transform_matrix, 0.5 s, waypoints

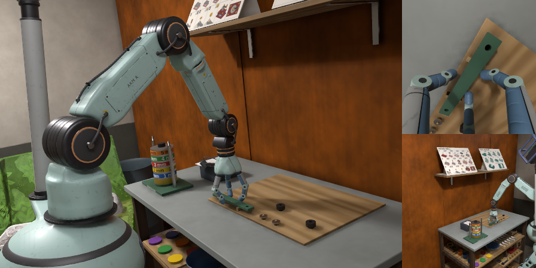R 469 126 32, 0 0 -100, 100 2 0, 50, tips 0 -34 147, 27 16 146, -29 17 147. Base. Camera -178 -878 498, 48 86 -19, 85 -50 -12
matrix: -0.020 1.000 0.003 0.469 1.000 0.020 0.004 0.126 0.004 0.003 -1.000 0.032; gripper: 0.050; thumb: 0.000 -0.034 0.147; index: 0.027 0.016 0.146; middle: -0.029 0.017 0.147
base: 0.000 0.000 0.000

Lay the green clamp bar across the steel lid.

matrix: -0.019 1.000 -0.005 0.469 1.000 0.019 -0.004 0.126 -0.004 -0.005 -1.000 0.031; gripper: 0.026; thumb: 0.000 -0.021 0.147; index: 0.018 0.010 0.147; middle: -0.019 0.011 0.147
